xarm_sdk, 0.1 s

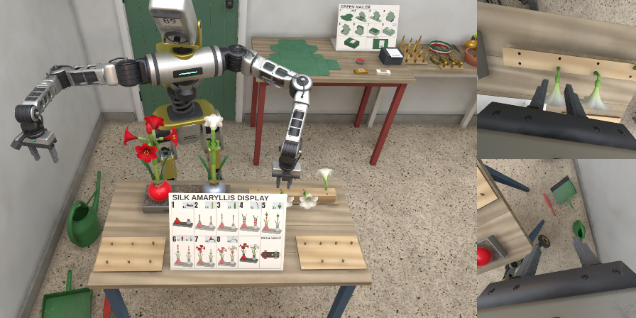R 191 -584 270, 0 0 -100, -45 -89 0, 64. L 476 294 132, -6 2 -100, 39 92 0, 32. Base. Camera 1397 -250 1254, -68 25 -68, 32 95 3
right.set_servo_cartesian([191.1, -584.3, 269.8, -180.0, -0.1, -26.8])
right.set_gripper_position(494)
left.set_servo_cartesian([476.2, 294.3, 131.7, -179.8, -3.6, 156.8])
left.set_gripper_position(251)
base.move(0.0, 0.0, 0.0)

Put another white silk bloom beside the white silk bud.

right.set_servo_cartesian([190.9, -584.5, 269.5, -180.0, -0.1, -26.8])
left.set_servo_cartesian([477.1, 297.9, 123.7, -179.8, -3.6, 162.8])
